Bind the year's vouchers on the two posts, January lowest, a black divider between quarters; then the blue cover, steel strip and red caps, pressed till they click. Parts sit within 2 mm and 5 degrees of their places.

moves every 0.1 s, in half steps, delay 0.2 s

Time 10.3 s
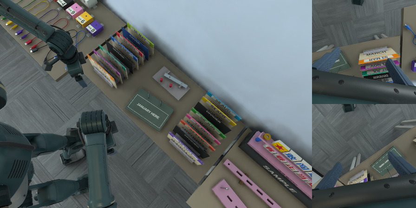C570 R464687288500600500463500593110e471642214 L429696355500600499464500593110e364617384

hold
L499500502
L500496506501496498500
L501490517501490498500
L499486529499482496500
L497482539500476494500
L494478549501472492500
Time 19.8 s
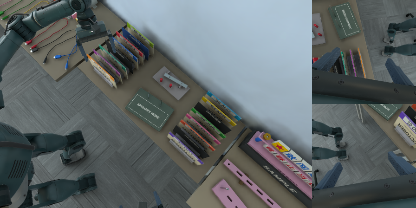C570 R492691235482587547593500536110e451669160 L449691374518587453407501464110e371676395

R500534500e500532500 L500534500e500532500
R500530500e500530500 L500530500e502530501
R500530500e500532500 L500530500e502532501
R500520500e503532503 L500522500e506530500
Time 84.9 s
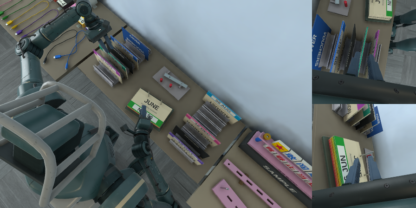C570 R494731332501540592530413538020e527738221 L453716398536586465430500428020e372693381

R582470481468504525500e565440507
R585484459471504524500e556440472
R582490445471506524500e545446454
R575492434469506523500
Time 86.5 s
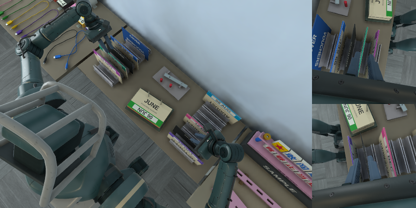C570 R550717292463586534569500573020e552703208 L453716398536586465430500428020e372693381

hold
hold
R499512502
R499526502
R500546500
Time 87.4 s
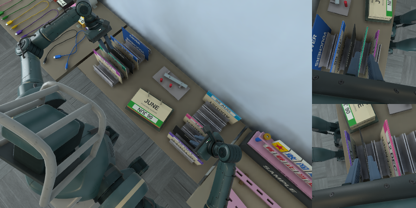C570 R550726292463587533569501573020e550705206 L453716398536586465430500428020e372693381

R500532500
R500514500
R500504500
hold
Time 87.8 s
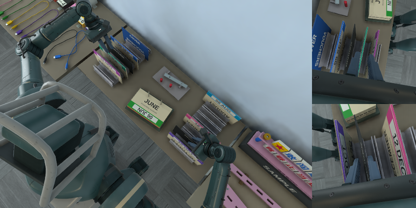C570 R550737292463587533569501573020e548708204 L453716398536586465430500428020e372693381

R500500500500500500480
hold
hold
hold
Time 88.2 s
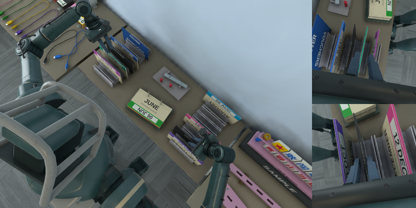C570 R550738292463587533569501573012e548708204 L453716398536586465430500428020e372693381

hold
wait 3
R500482500
R500458500
R498428499
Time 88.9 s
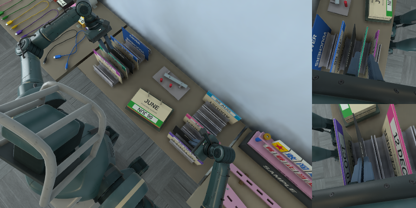C570 R550738292463587533569501573002e548708204 L453716398536586465430500428020e372693381

R498406499
R498396499
R497396503e525458525
R489414515503500499500e523462527
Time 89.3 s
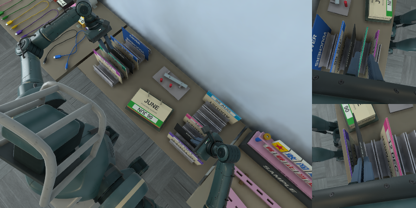C570 R550724292463587533569501573002e551704206 L453716398536586465430500428020e372693381

R476438528506500494500e515488537
R456470544515498488500e506516534
R439494557523496482500
R430506565528496480500
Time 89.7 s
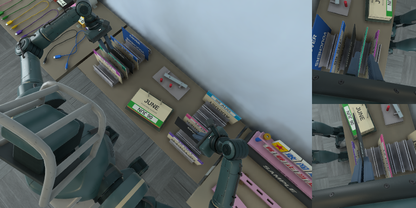C570 R547705295465587535569498573002e555698213 L453716398536586465430500428020e372693381

R429508567531496477500
R428510569531496477500
R428514569529496476500
R428516569529496476500
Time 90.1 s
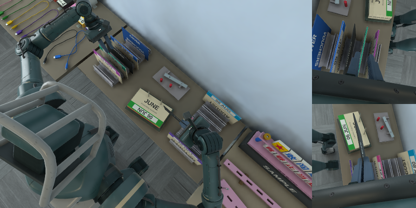C570 R533705308477583551564474572002e555703220 L453716398536586465430500428020e372693381

R430516571532496475500
R432518572531496477500
R432520570531498477500
R435522567532498475500
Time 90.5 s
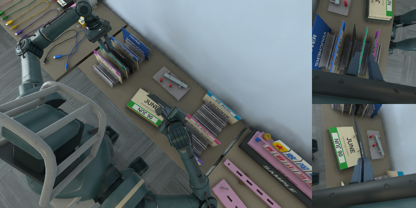C570 R517708323490572568555447564002e553711231 L453716398536586465430500428020e372693381

R444522559530496474500
R459522541529496476500
R475524519529496476500
R487526500530496474500e478532446
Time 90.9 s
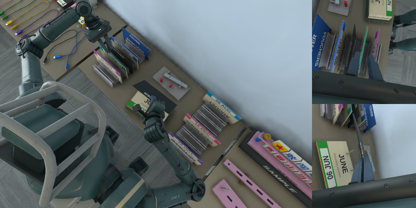C570 R503712337500556583542425551002e545722243 L453716398536586465430500428020e372693381

R493528489532498475500e479528430
R495536484532498475500
R496542482529496476500
R496542480524496479500e454526417
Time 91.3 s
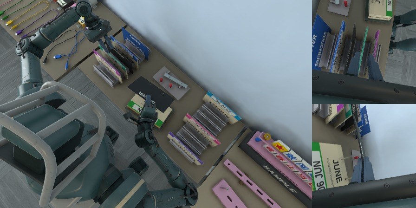C570 R499718339505535594526409532002e539729234 L453716398536586465430500428020e372693381

R495540477518498483500e445526425
R493526477512500489500e454520442
R496510480e472510463
R498500487e487502481
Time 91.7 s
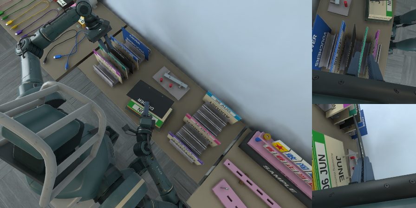C570 R498727334507516599510402515002e530735216 L453716398536586465430500428020e372693381

Re497500495
hold
hold
R501506503
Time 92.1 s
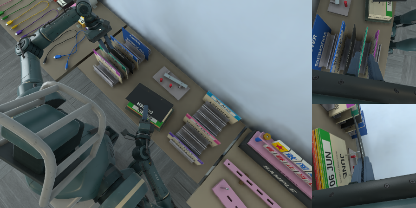C570 R497728331507513599509401513002e526736211 L453716398536586465430500428020e372693381

R501514503
R500522500
R500524500
R500526500
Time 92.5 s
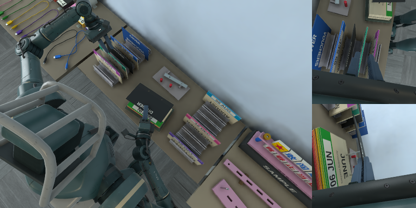C570 R497729331507513599509401513002e525737211 L453716398536586465430500428020e372693381

R500526500e481508487
R500522500e477510488
R500516500e478508490
R500510500e487504494
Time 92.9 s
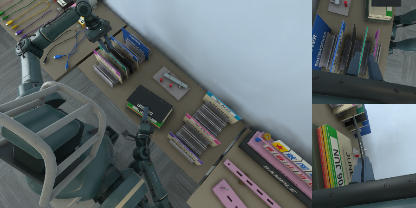C570 R497735331507513599509401513002e522738208 L453716398536586465430500428020e372693381

Re497502497
hold
hold
R500510500 L500510500
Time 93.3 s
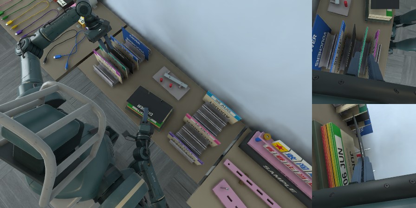C570 R497737331507513599509401513002e519739207 L453716398536586465430500428020e372693381

R500524500500498500518 L500524500
R500530500e472508489 L500546500
R500528500e464512488 L500562500
R500516500e473510493 L500570500501500503500
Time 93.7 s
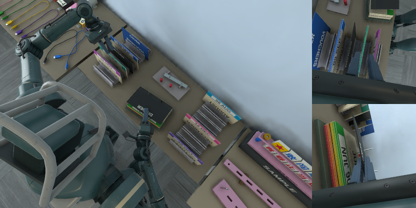C570 R497740331507513599509401513010e518739206 L453719398536586465430500428020e372694381

Re491504497 L499566502
R500500500 L500552500
L500534500
L500516500
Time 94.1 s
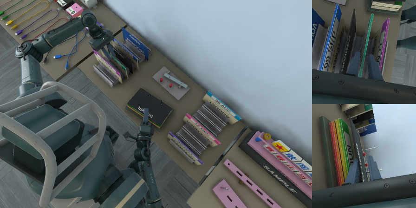C570 R497743331507513599509401513020e513741204 L453733399535587465430499428020e370697379

hold
hold
L500500500500500500480
hold
